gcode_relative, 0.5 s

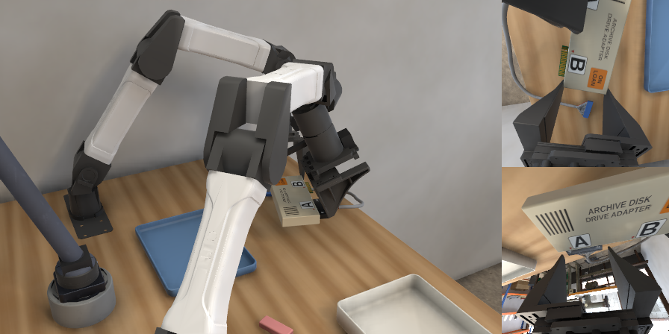R 451 -10 880, 39 -13 -91, 32 95 0, 75. L 442 121 873, -10 -32 -94, -95 32 -1, 69. Camera -42 -716 1379, 39 81 -45, 90 -44 -2

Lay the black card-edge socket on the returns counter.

T1 G91 G1 X-2.2 Y1.2 Z-7.6 A-0.3 B0.1 C-0.2 S75.0
T2 G91 G1 X0.0 Y0.1 Z0.0 A0.0 B0.0 C0.0 S59.2
